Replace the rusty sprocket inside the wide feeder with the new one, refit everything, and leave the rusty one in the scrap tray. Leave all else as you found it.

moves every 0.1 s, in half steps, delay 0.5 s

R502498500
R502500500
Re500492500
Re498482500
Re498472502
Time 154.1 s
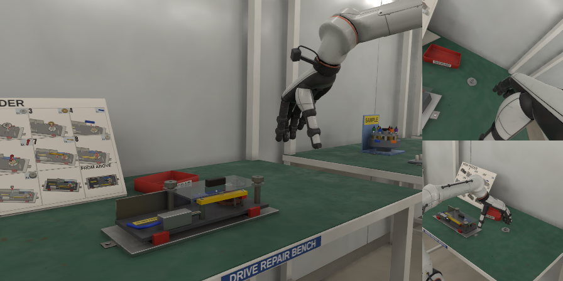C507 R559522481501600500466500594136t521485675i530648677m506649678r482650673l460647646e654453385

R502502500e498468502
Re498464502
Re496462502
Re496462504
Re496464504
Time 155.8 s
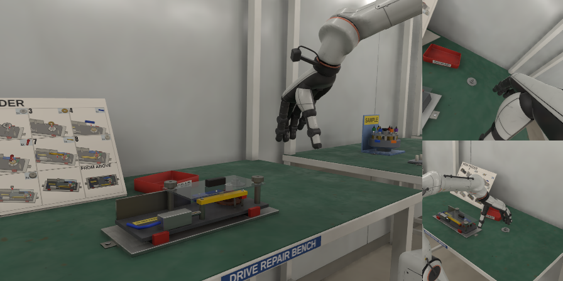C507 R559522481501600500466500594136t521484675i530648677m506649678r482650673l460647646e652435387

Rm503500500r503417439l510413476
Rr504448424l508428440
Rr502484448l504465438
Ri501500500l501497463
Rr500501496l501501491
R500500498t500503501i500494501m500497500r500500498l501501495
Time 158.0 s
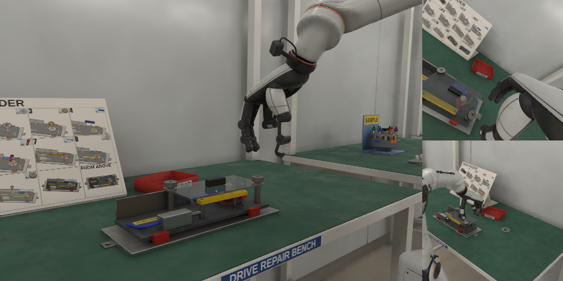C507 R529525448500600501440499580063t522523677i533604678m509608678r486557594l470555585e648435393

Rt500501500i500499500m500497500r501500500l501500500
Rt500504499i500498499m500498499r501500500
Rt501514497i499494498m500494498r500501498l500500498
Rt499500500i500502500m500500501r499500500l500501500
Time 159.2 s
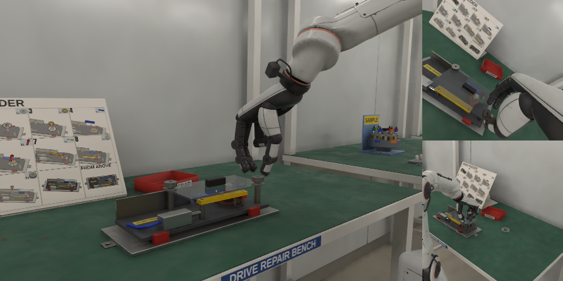C507 R527534445500600500437500578029t522542676i533591677m509592677r486557593l470555584e645435394

R518510511
R523514515
R525514517
R523510517
R526504501
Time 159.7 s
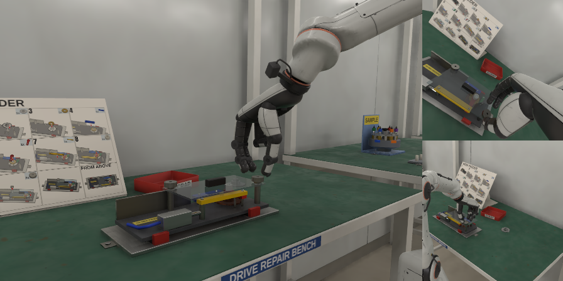C507 R527534445500600500437500578034t521539677i534594678m509594678r486557594l469556585e646435394

R533500475
R519498471
R492498488
R461500481
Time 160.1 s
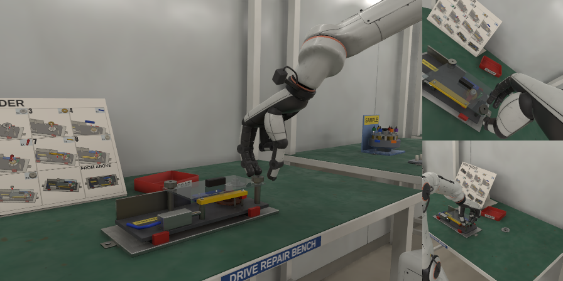C507 R532538448500600500437500578034t521539677i534594678m509594678r486557594l469556585e647435393

R437500456i500495499
R446502446
R474500455i500494498
R482502499i501500500m501492498
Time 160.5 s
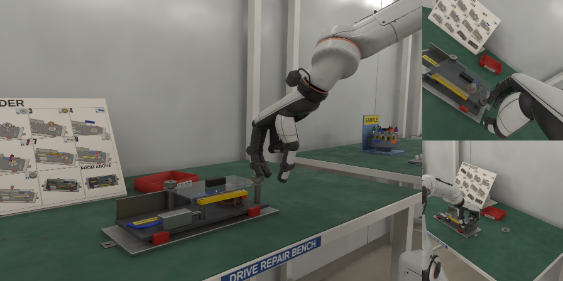C507 R536538445499600501438499578036t521539677i533598679m509594678r486557594l469556585e651435392

R464500557i500502500m500490497
R478500569i500502501m500493498
R523500537m500499500
R545496525m500502500
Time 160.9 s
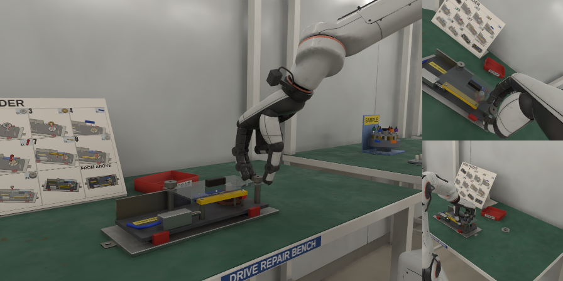C507 R526538439500600501438499578037t522539677i533593678m508601680r486557594l469556585e645435394

R535500543t492502500m500503501
R543502525t489507499
R567502476t490514497
R557498456t498507498
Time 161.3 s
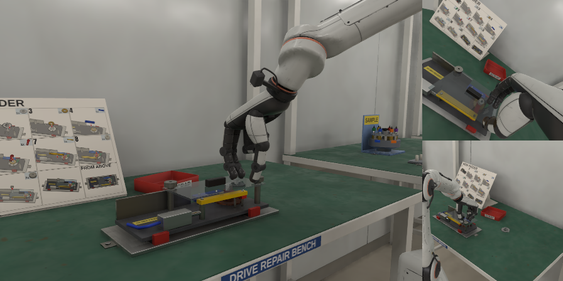C507 R520538445501600500437501578034t523538677i534594678m509592677r486557594l469556585e637435396

R511498476t502500500
R465502479
R437500458i500495499
R446500446t501499500i500492498
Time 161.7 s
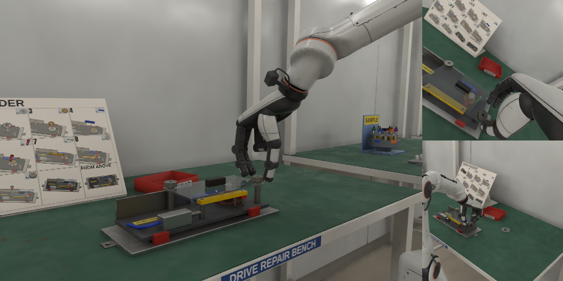C507 R531538449500600499437500578036t520538677i534594678m509594678r486557594l469556585e649435392

R474500455
R480500497i501500500m500492497
R464500557498500500500i500501501m500490497
R478500569m500493498
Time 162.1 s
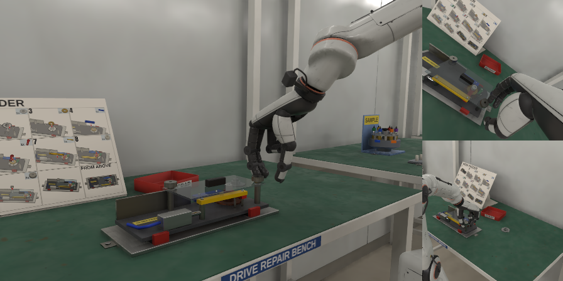C507 R531538443499600501438499578037t520539677i534600679m509594678r486557594l469556585e646435394

R523500537i500501500m500499500
R545496525m500502501
R535500543t492503500
R541500525t490508499
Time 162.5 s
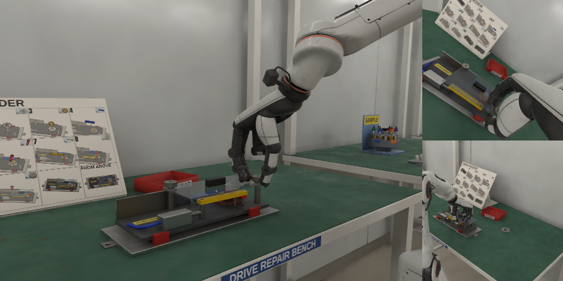C507 R523538439500600501437499578034t521539676i534593678m509595678r486557594l469556585e639435395

R565500474t494514498
R555498454t499505499
R511498476t502500500
R465502479i499496499
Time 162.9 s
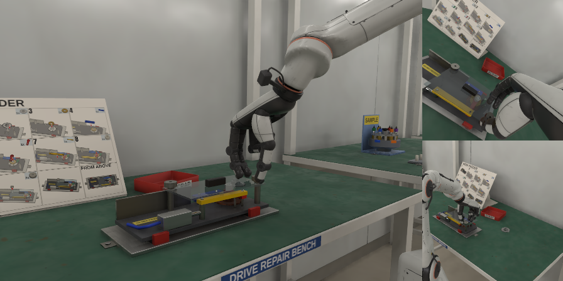C507 R526538448500600500438500578043t527530678i534594678m509593678r486557594l469556585e642435395

R439500458t502498500i500494499
R446500446i500492499
R472500453i500493499
R480502497i500499500m500492498
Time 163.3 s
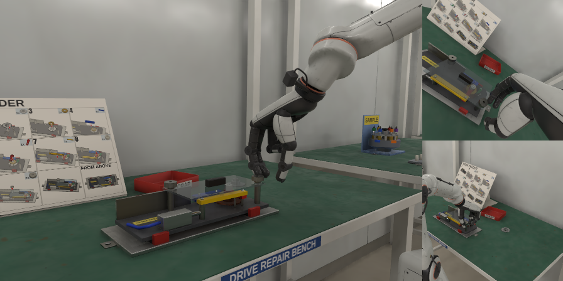C507 R536538445499600501438499578035t519541676i534599679m509594678r486557594l469556585e652435392

R466500555i500501500m499490497
R480500569i500502500
R521500537m500500499
R543496525t498502500m500502501
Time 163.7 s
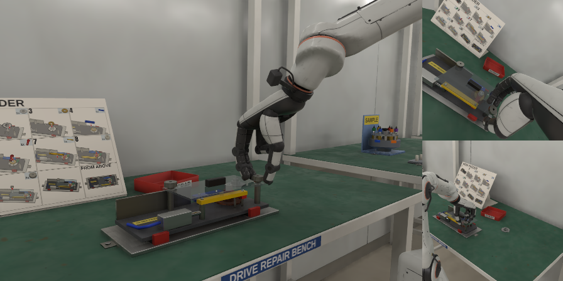C507 R525538438500600501438499578037t521539676i534593678m509601680r486557594l469556585e644435394

R535500543t493504499
R541500525t491508499
R565500474t494514498
R557498454t499506499
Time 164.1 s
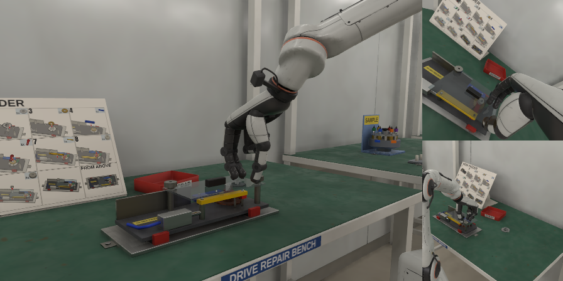C507 R521538446501600499437501578036t526536677i534593678m509592677r486557594l469556585e639435395

R509498478t501500500
R465500479
R439500456t502498501i500496500
R444502444
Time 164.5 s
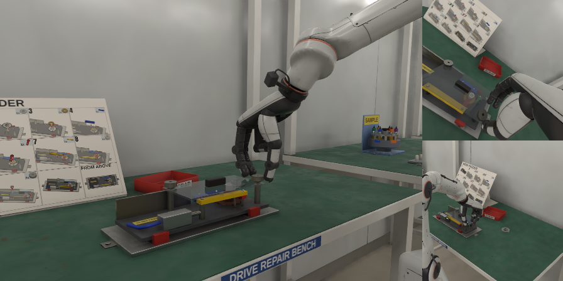C507 R529538450500600499437500578037t521536677i534594678m509594678r486557594l469556585e644435394

R474502453t501499500i500494499
R480502497i500499500m501492498
R464500557i500501500m500490497
R480500569m500493497
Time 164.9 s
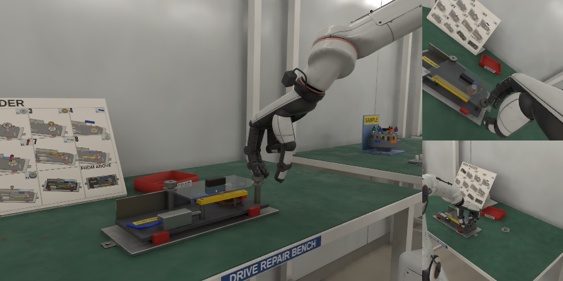C507 R533538445499600501438499578035t520540676i533600679m509594678r486557594l469556585e650435392

R523500535m500499500
R543496525m500502501
R535498543t491503499
R541500523t492509498
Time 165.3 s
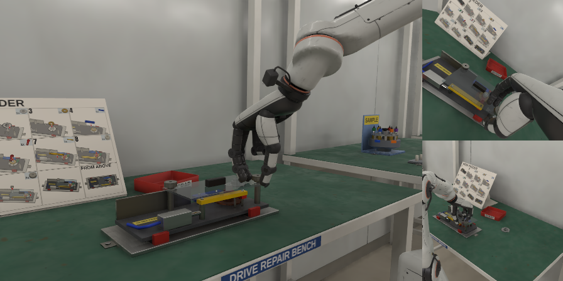C507 R523538439500600501437499578034t521539677i534593678m509595678r486557594l469556585e639435395

R565500470t497512498
R554498452t500504500
R509498478t502499501
R465502481
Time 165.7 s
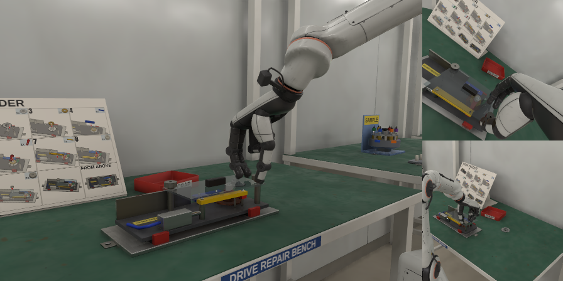C507 R525538447500600500437500578041t527532678i534594678m509593678r486557594l469556585e641435395

R439502458i501497499
R446500446t501499500i500493499
R474500453i500495499
R482502497i500499500m500492498
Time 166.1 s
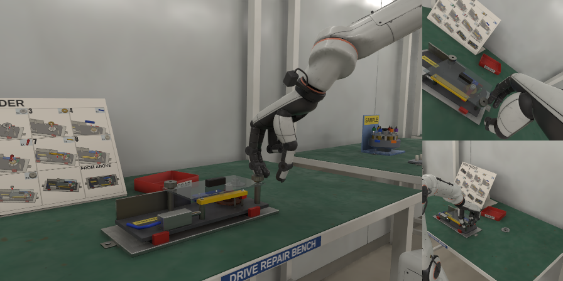C507 R536538445499600501438499578033t519541676i533597679m509594678r486557594l469556585e652435392

R466502559i500501500m499492498
R478500571m499495498
R523498535m500500499
R545496525m500502500
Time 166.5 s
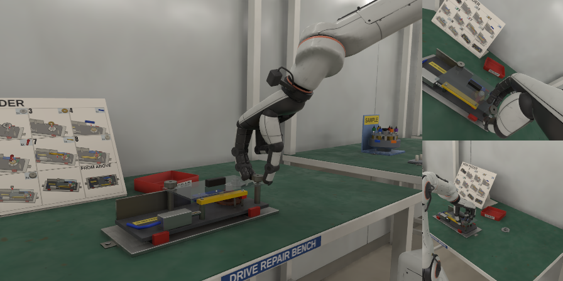C507 R525538438500600501437499578037t521539677i534594678m509600680r486557594l469556585e644435394

R535500543t491502499
R525500529t487505499
R522498487t487515497
R511498462t495512497
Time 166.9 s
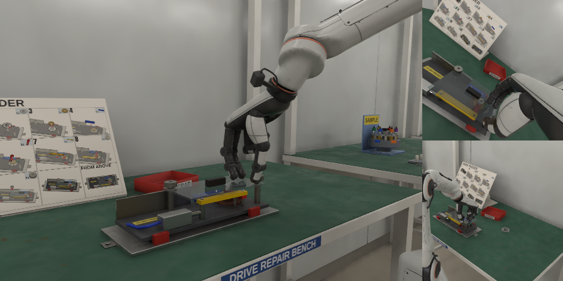C507 R521538446501600499437501578036t527536677i534594678m509592677r486557594l469556585e639435395

R497502464t499504499
R491502478t503499501
Rt504497501
Rt503497501
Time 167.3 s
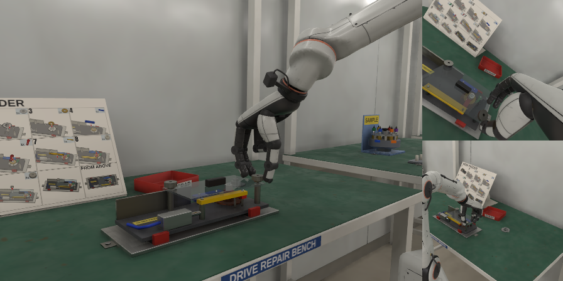C507 R528538450500600500438500578038t520535677i534594678m509594677r486557594l469556585e644435394

hold
Rt501500500
Rt501505500i500495500m500496500
hold
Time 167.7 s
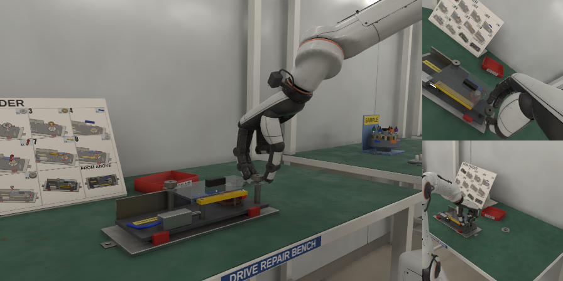C507 R528538444500600501437499578031t518542676i534594678m509594677r486557594l469556585e645435394

Ri500495500m500496500
Rt500504500i500495500m500496500
Ri500495500m500496500
Rt499504500i500499500m500496500
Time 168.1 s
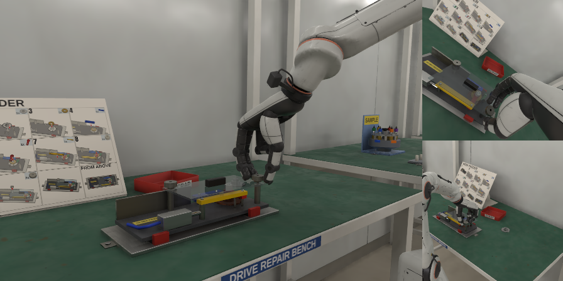C507 R528538444500600500437500578032t521540676i534593678m509594678r486557594l469556585e644435394

Rt500499500m500496500
Rt500505499i499496499m500499500r500500499l501500499
Rt501511497i499492498m500496498r500500496l501500496
Rt501514496i499491497m500495497
